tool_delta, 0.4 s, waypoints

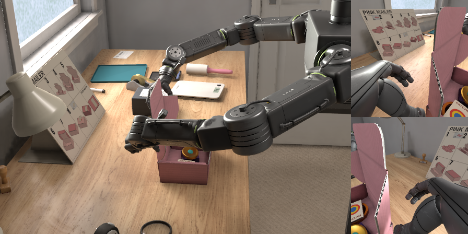R -57 694 1560, 25 77 -59, -92 0 -38, 48, tips 13 9 105, 20 70 105, 5 70 105, -8 34 55, -18 33 50. L -95 693 1279, 39 76 51, 79 0 -61, 49, tips 12 -8 105, 20 -69 105, 6 -70 105, -9 -34 55, -19 -34 49. Base. Camera 1590, -1 43 90, 100 2 0

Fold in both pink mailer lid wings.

R530494525499500500501t500499500i500500500m500500500r499501499l500500500 L531502527500500500501t500500500i500500500m500500500r500500500l500500500 B500500500
